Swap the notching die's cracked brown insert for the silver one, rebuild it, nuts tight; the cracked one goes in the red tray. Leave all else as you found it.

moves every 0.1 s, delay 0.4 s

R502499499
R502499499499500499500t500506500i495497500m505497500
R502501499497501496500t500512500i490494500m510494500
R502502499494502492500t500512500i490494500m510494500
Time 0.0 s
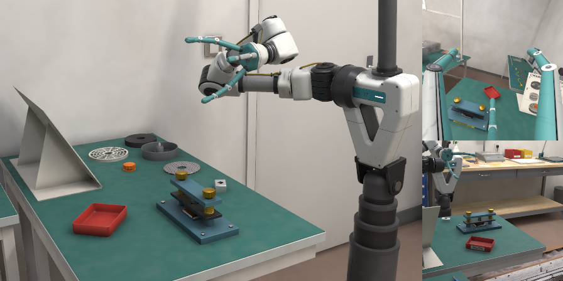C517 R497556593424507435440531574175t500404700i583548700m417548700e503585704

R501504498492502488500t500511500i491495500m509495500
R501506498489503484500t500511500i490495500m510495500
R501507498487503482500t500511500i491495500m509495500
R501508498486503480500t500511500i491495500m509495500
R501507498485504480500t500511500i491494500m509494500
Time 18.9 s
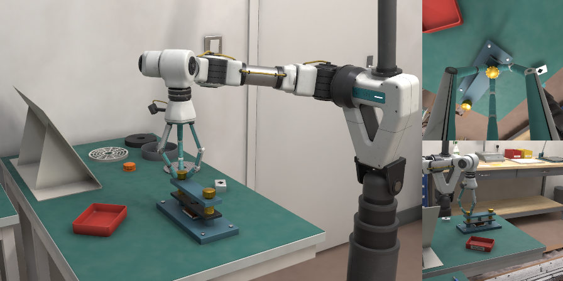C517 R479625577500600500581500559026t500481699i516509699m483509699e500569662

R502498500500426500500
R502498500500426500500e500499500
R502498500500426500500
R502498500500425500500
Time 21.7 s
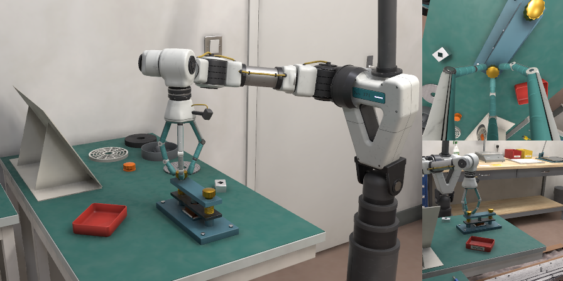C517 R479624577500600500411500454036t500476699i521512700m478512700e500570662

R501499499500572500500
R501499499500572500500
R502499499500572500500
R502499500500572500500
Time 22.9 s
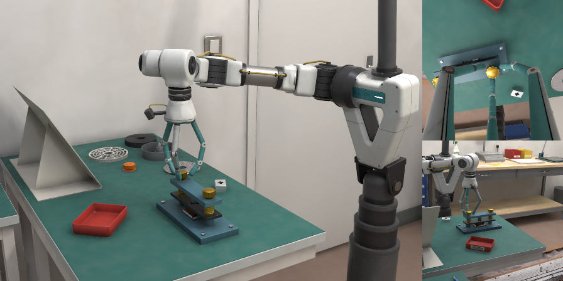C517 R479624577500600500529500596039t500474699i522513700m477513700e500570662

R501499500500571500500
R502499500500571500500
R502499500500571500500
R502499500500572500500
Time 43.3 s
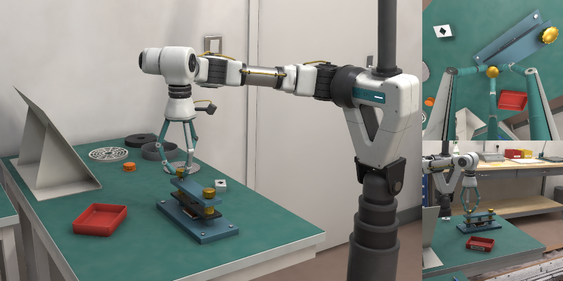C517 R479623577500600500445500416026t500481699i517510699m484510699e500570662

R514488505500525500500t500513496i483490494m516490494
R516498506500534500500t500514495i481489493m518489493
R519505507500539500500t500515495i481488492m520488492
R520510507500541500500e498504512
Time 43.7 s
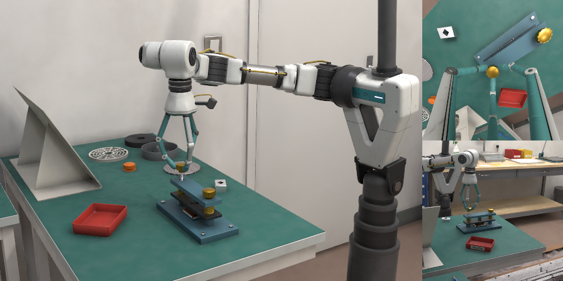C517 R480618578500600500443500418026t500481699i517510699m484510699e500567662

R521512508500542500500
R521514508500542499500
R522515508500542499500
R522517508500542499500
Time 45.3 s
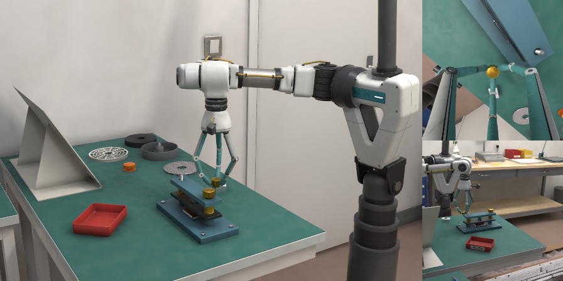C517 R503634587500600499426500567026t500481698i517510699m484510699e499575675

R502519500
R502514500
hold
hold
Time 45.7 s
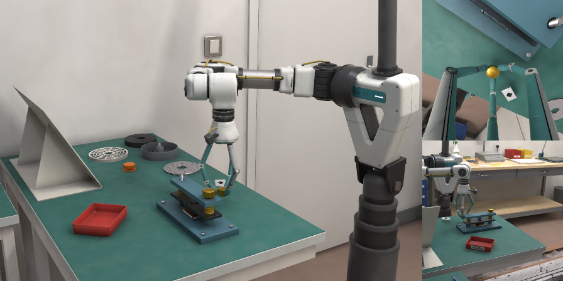C517 R507641589500600500447500585026t500481698i517510699m484510699e498578677

hold
R501501500t500511497i485491495m515492495
Rt500504499i495497498m505497498
R501500500t500499500i501500500m499500500
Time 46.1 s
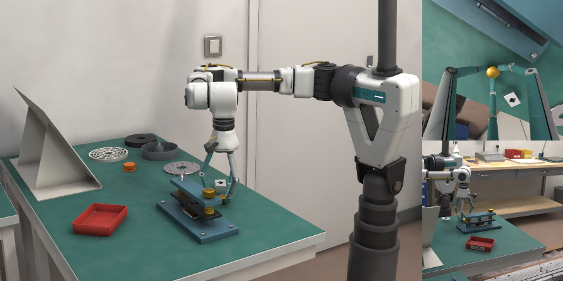C517 R507648589500600500449500586025t500481698i516510699m484510699e498580677

Rt500499500i501501500m499501500
Rt500498500i501501500m499501500
Rt500498500i502501500m498501500
Rt500497500i503502500m497502500
hold
Rt500498500i502501500m497501500
Rt500498500i502500500
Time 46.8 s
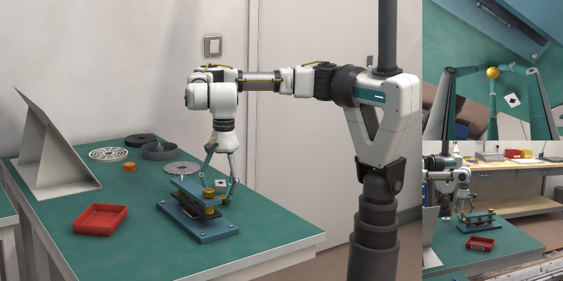C517 R507648589500600500449500586030t500479699i518511699m482511699e498580677

R502497500t500498501
R502490500
R502480499500501500500
R501467496500505500500m499500501
R499458491500512500500
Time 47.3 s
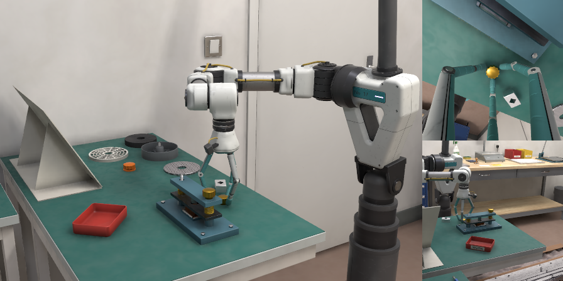C517 R507648589500600500449500586038t500475699i522513699m478513699e498580677

R497458484500529500500
R496465477500545500500
R495471471500558500500
R495475468500564500500e504482468
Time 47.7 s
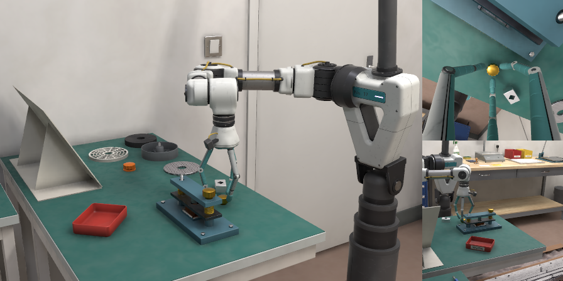C517 R508643588500600500450500587040t500474700i523513699m477513699e498578676

R494476467500566500500e505482467
R494477466500566500500
R494477466500567500500
R494477466500567500500
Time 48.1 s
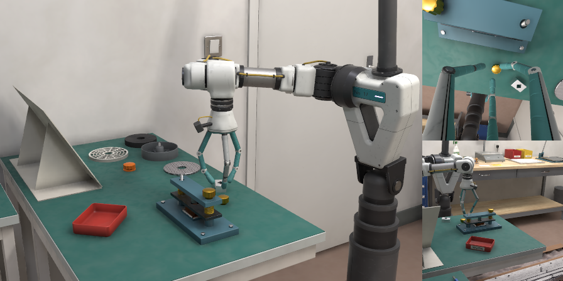C517 R506632582500600500488500599040t500474700i523513699m477513700e499573670

R494476466500567501500
R494477466500567501500
R494477466500567501500
R494477466499567500500
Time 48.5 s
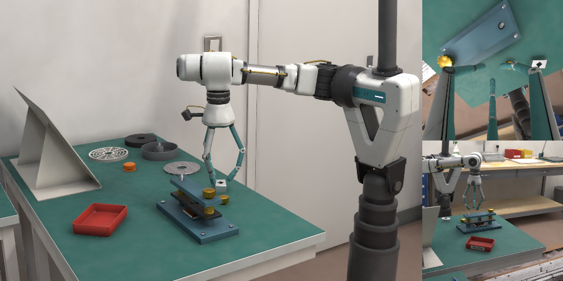C517 R504625572500600500557500582040t500474700i523513699m477513700e501567659

R494477466499566500500
R495479467499565500500
R496486471500557500500
R497495477500546501500
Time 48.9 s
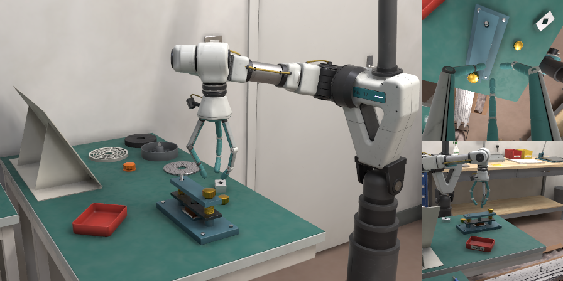C517 R501618561500600500597500523040t500474700i523513699m477513700e504563648

R498505485500530501500
R499511492
R500511497
hold
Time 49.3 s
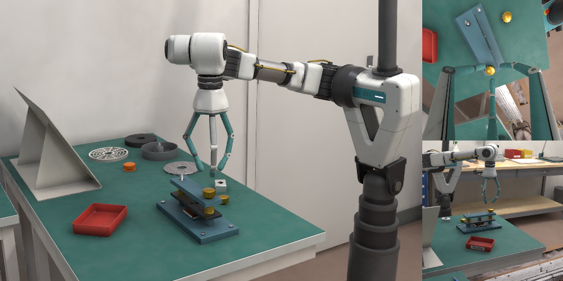C517 R499611550500600500589499454040t500474700i523513699m477513700e509558637

R501503500
R502500500500500500500
hold
R502499500
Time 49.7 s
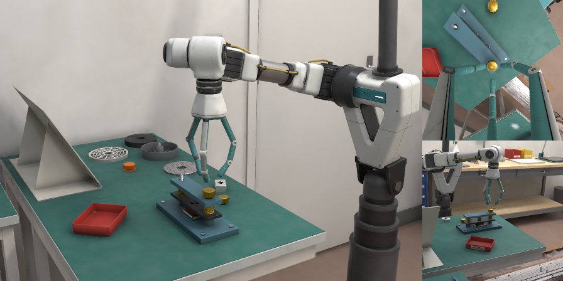C517 R498614547500600500574500433040t500474700i523513699m477513700e511559633

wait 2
R502505500
R501512500
R501520500
R501524500
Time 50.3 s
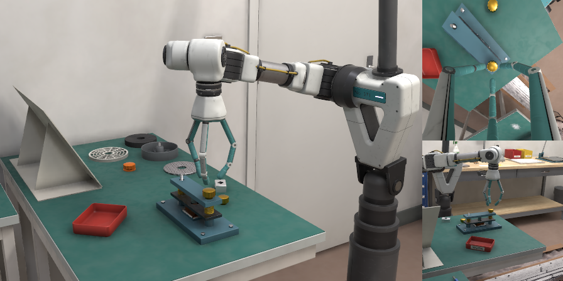C517 R498615546500600500574500432040t500474700i523513699m477513700e511560633

R501522500
R502517500
R502510500
hold
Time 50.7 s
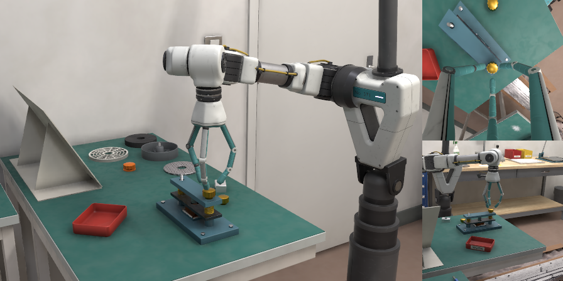C517 R498619547500600500574500433040t500474700i523513699m477513700e510561634

R501501499
hold
hold
R502499500
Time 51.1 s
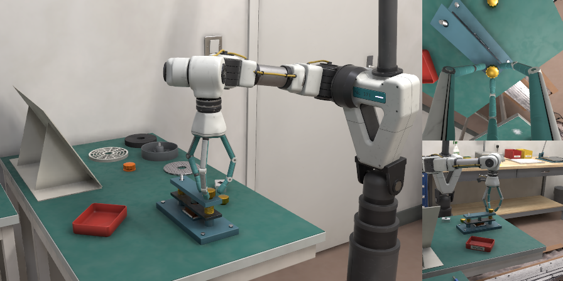C517 R498624547500600500574500432040t500474700i523513699m477513700e509564634

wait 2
Rt500506500i496498501m505497500
hold
Rt500506500i496498500m505497500
Rt500501500i495497500m505497500
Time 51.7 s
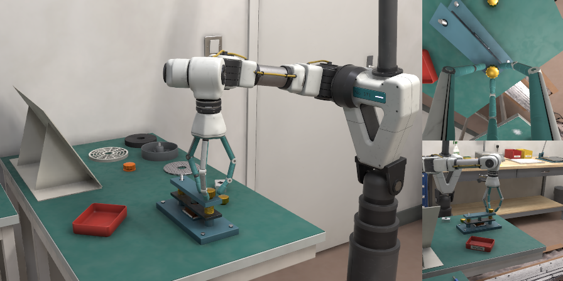C517 R498625546500600500574500432040t500474700i523513699m477513700e509565634

Ri495497500m505497500
Ri499500500m501500500
Rt500509497i491495496m510495496
Rt500517494i483490492m519490492
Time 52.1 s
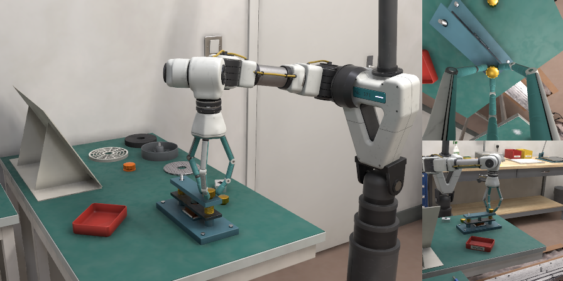C517 R498625546500600500574500432030t500479700i519511700m482510700e509565634

Rt500522493i476486490m526485489
Ri476486490
R502498500500497500500t500514496i484490494m517489493
R502498500500491500500
R502498500500486500500
R502498500500481500500m518490493
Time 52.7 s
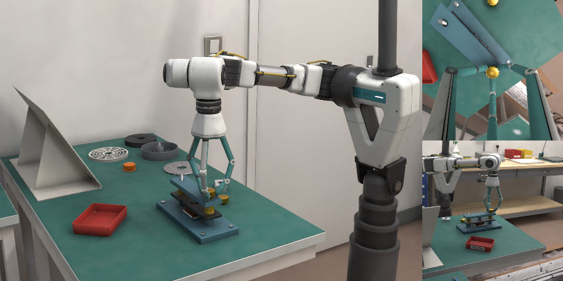C517 R498625546500600500574500432026t500481699i517510699m484510700e509565634

R502498500500478500500
R502499500500475500500
R502499500500471500500
R502498500500465500500
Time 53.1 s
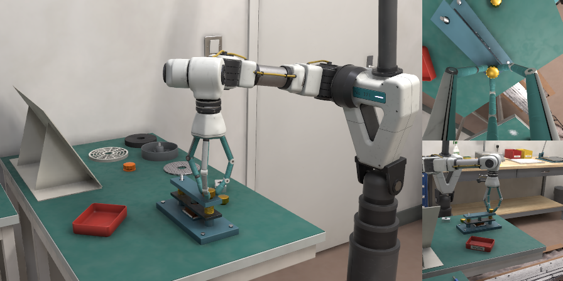C517 R498625547500600500578500438026t500481699i516510699m483509700e509565635

R502498500500456500500
R502498500500445501500
R502498500500436501500
R502498500500430501500
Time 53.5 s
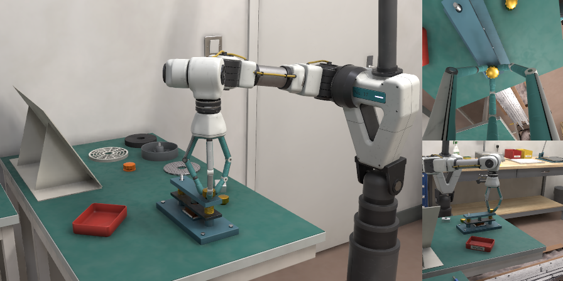C517 R498625547500600500592500460026t500481699i516510699m483509700e509565635

R502498500500428500500
R502498500500427500500
R502498500500428501500
R502498500500428501500
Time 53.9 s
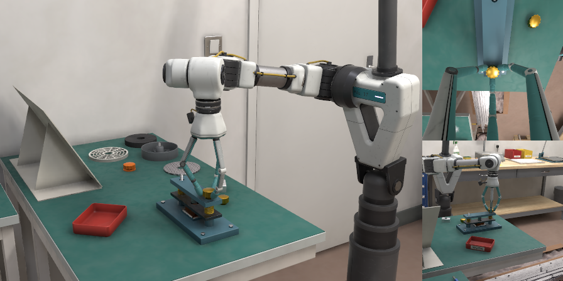C517 R498625547500600500600500504026t500481699i516510699m483509700e509566635

R502498500500428501500
R502498500500427500500
R502498500500427500500
R502498500500427500500
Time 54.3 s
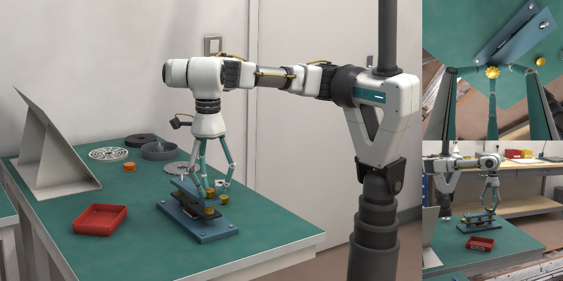C517 R498625547500600500560500580026t500481699i517510699m483509700e509566634

R502498500500427501500
R502498500500428501500
R501498500500428500500
R501498500500428500500
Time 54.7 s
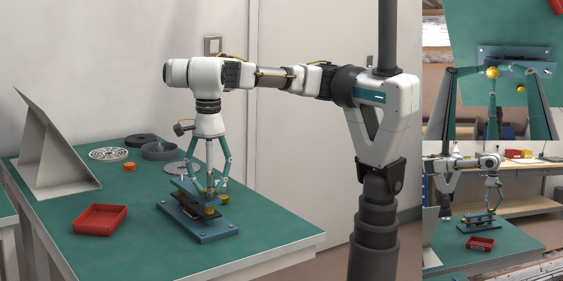C517 R498625547500600500486500599026t500481699i517510699m483509700e509567634

R501498500500427500500
R502498500500427500500
R502498500500427500500i484488494
R502498500500428500500
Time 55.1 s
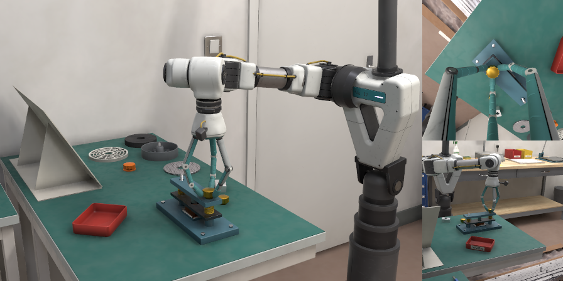C517 R498625547500600500419500559026t500481699i517510699m483510700e509567634

R501498500500428500500
R501498500500428500500
R502498500500439500500
R502498500500460500500
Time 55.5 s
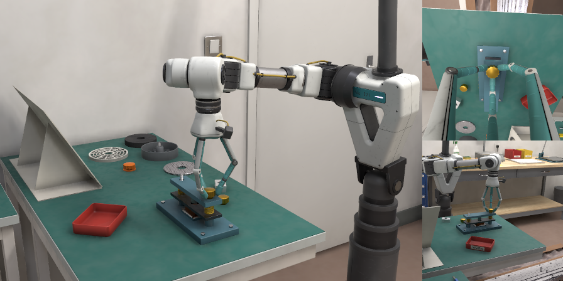C517 R498625547500600500401500484026t500481699i517510699m483510700e509567634

hold
hold
hold
hold
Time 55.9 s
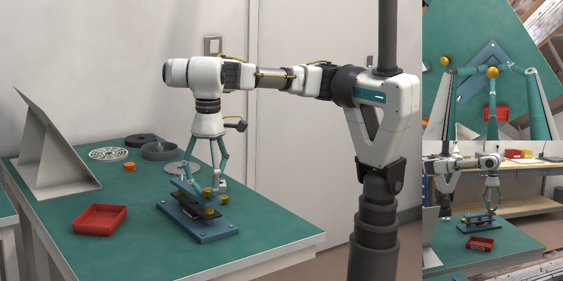C517 R498625547500600500440500420026t500481699i517509699m484510700e509568634

R502498500500503501500t500510497i487492495m514492495
R502498500500507501500t500503499i496497498m505497498
R502498500500517500500t500499500i501500500m499500500
R502498500500528500500t500499500i501501500m499500500
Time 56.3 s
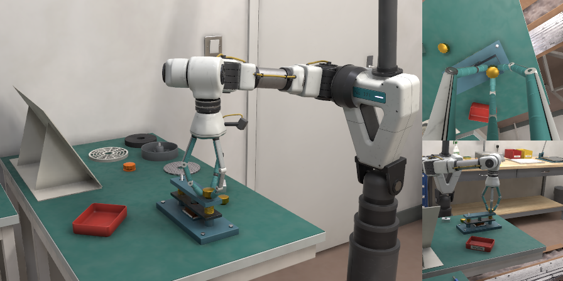C517 R498625547500600500455500411026t500481699i517510699m484510700e509568634

R502498500500543500500t500498500i501501500m498500500
R501499500500556500500t500498500i501502500m498500500
R501499500500565500500t500495500i504503500m495502500
R501499500500570500500t500496500
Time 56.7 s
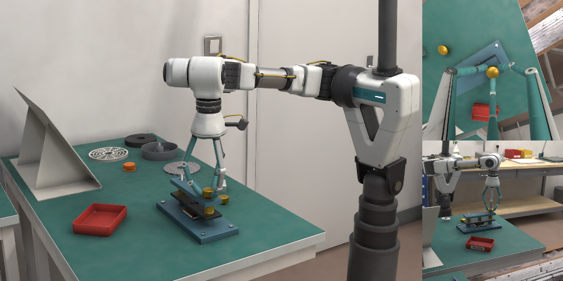C517 R498625547500600500449500414028t500480699i518510699m483511700e509567634

R502499500500571500500
R502499500500572500500
R502499500500572500500e500498500
R501499500500572500500
